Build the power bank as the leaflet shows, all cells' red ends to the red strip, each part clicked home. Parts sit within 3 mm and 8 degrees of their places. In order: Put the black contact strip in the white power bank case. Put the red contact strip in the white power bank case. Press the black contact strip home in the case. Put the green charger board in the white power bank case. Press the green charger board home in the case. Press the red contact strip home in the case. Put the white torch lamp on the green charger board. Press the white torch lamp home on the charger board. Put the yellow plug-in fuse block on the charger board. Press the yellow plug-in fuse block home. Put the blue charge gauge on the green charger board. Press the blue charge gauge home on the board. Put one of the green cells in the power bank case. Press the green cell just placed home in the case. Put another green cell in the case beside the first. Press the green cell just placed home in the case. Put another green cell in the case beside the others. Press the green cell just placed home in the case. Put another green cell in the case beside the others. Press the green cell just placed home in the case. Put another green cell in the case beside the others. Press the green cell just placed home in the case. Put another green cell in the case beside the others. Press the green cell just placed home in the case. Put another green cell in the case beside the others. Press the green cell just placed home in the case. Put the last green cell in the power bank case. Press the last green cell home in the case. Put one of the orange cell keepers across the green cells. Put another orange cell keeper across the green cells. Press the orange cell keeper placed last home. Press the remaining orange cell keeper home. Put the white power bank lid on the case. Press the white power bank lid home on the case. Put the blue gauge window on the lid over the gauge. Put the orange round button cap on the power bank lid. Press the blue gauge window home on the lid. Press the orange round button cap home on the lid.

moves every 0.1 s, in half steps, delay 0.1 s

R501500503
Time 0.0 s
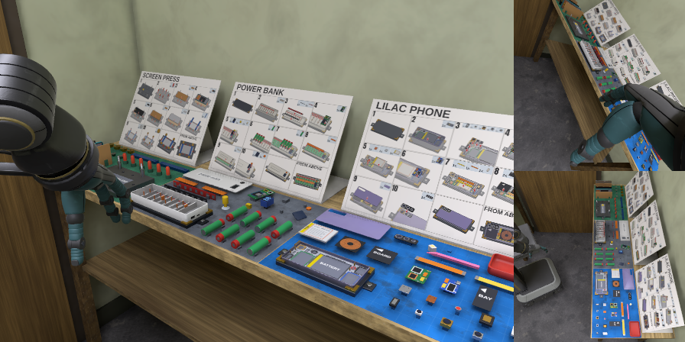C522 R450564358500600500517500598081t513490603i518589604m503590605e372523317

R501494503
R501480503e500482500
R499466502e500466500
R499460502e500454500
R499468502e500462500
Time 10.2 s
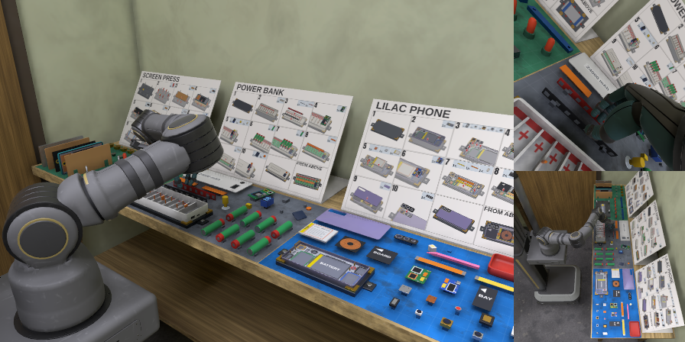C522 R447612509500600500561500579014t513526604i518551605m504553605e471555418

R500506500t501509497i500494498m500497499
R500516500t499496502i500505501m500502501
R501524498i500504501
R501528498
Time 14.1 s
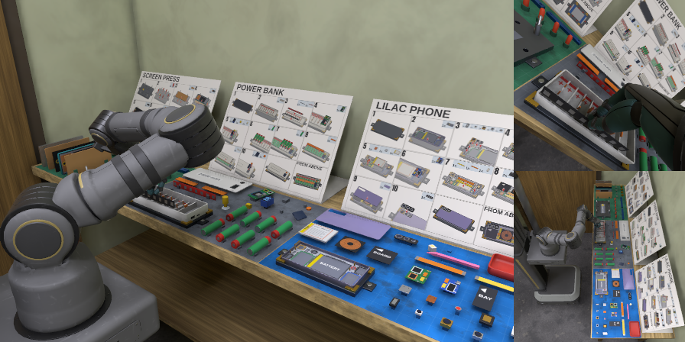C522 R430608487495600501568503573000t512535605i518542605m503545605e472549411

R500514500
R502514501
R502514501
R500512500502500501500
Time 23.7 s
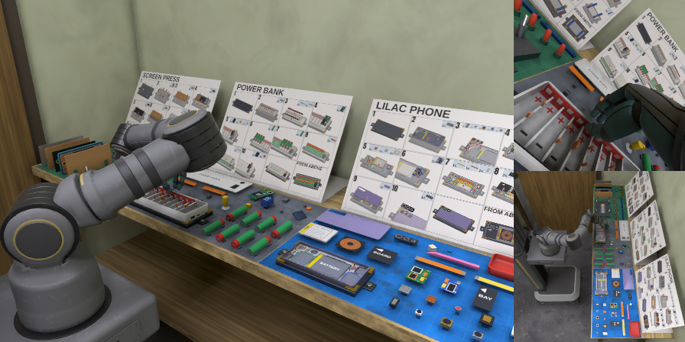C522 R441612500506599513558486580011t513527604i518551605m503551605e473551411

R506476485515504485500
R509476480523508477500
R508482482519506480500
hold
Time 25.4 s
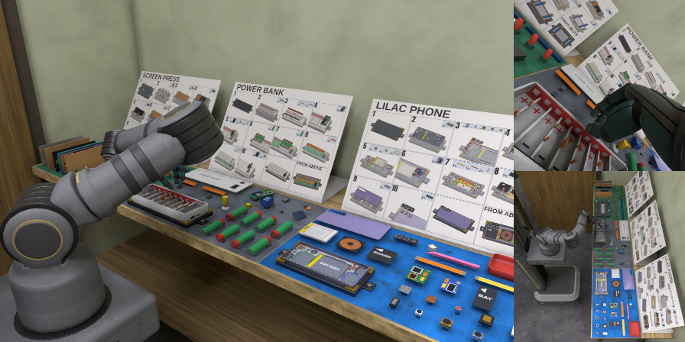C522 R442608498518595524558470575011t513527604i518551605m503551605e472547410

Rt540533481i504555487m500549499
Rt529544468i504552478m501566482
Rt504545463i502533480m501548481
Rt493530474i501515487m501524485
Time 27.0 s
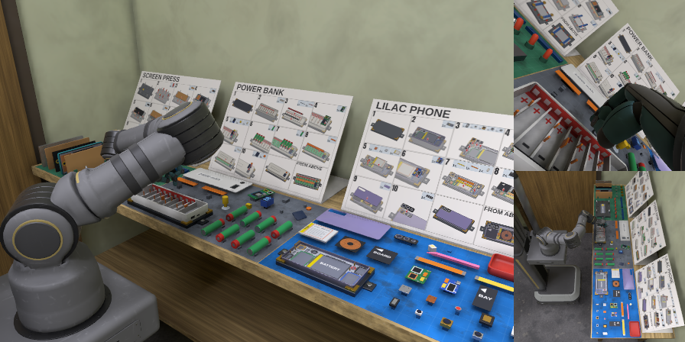C522 R442608498518595524558470575000t519539569i514543605m505537563e472547410

R501518498
R501522498i500499500
R501520498
R500518500
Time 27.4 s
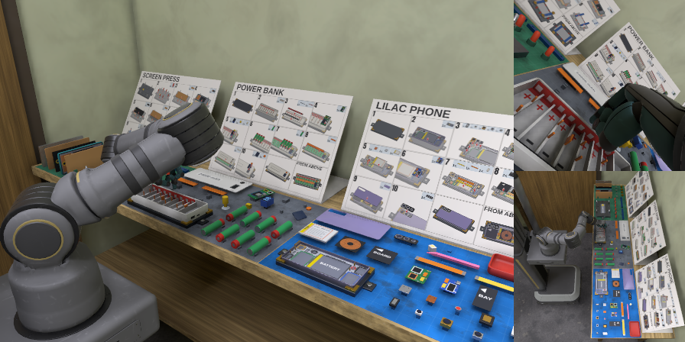C522 R442610497519595525558469575000t518537568i514541605m505537562e472548411

R500516500e504514506
R502518501
R502520501
R502526501
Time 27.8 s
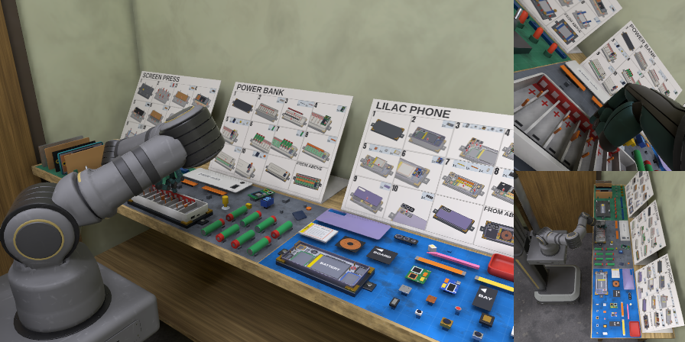C522 R442613498519595525558468575000t518537568i514540605m505537562e472550412

R502528501
hold
hold
hold
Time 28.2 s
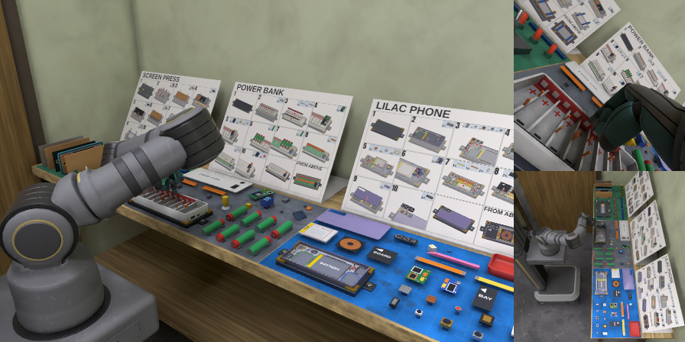C522 R442613497520594527558467575000t518537568i514541605m505537562e472550412

R504514502
R502500501
R503484499
R501470498494500504500i500498499
R496456494486500512500
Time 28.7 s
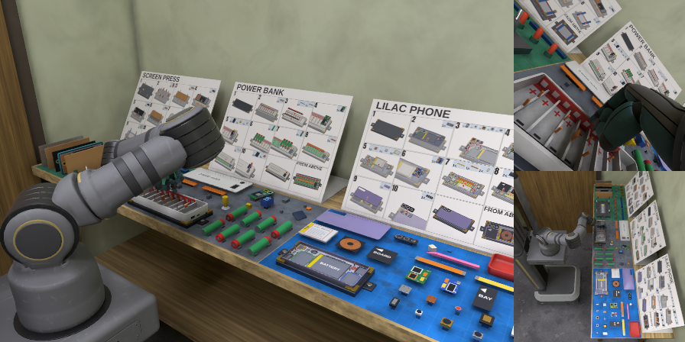C522 R442612497519595525558469575000t518537568i514541605m505537562e472550411

R492456492478500517500
R493468495480500516500
R495484496
hold
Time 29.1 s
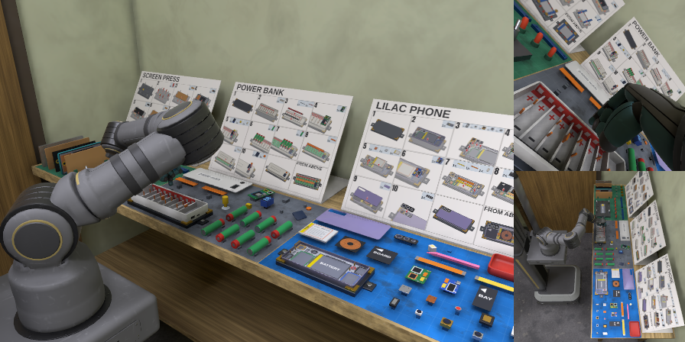C522 R441606496512598516560480578000t517537568i515538604m505537562e472547409

hold
hold
R502500501i500503501
Rt500501506i499510503m500500504
Rt499495523i498526505m499503519
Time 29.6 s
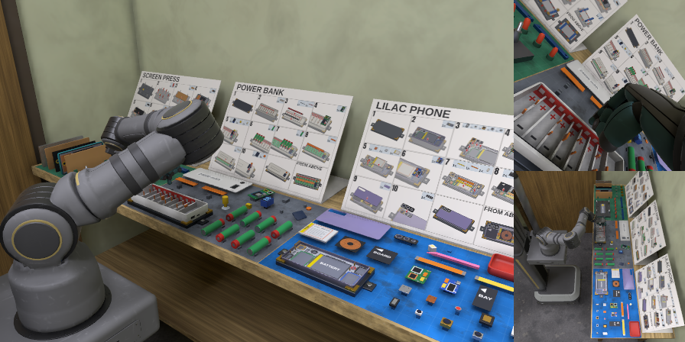C522 R440605496510598514560482578000t517537568i515539604m505537562e472547409

Rt497475535i500535503m499521536
Rt496455528i501538498m499541536
Rt497461514i501528496m501548523
Rt498474500i502516496m499530507
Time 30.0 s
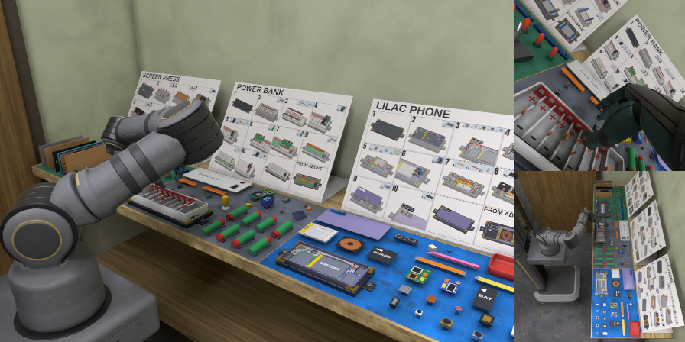C522 R440605496510598514560482578052t514506605i515579607m504564603e472547409

Ri502507498m500517500
Ri503502499
hold
Ri501500500
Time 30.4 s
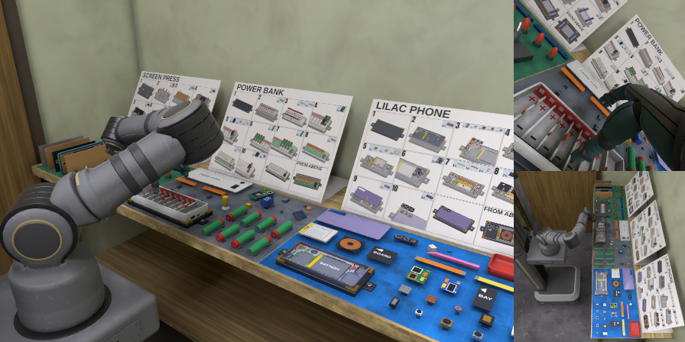C522 R440605496511598514560482578081t513490603i517589604m504589605e472547409

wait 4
R500506500
R500514500
R500520500
R501520498
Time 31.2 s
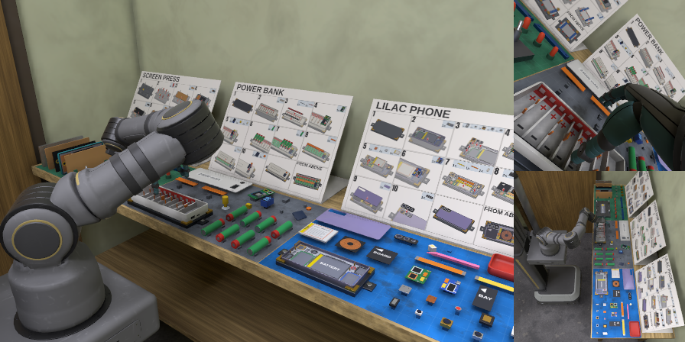C522 R440606496511598514560482578081t513490603i518589604m504589605e472547409

R501518498e504514506
R501516498
R500518500
R500520500
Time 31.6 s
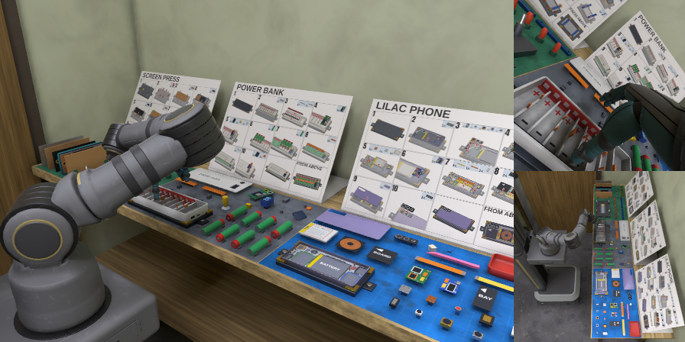C522 R440610496511598514560482578081t513490603i518589604m504589605e473549410

R500522500
R501522498
R501524498498500499500
Rt501500500
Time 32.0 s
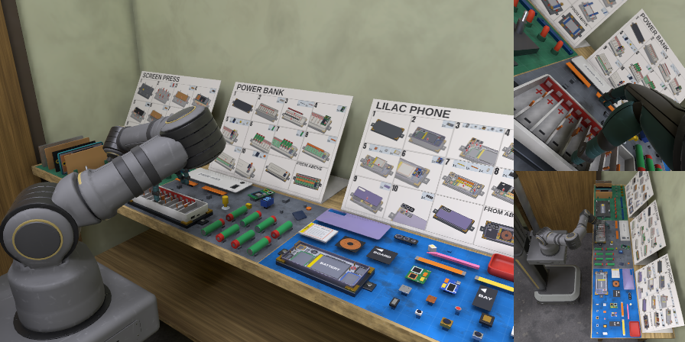C522 R440611496510599514560483578081t512489603i518589604m504589605e473549411

hold
hold
hold
Rt502500500
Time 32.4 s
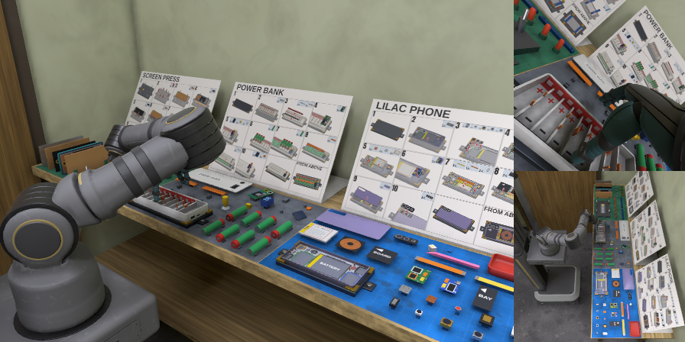C522 R440611496508599512560486578081t512490603i518589604m504589605e473550411

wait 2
Rt502499499
hold
Rt502500499
Rt504501500
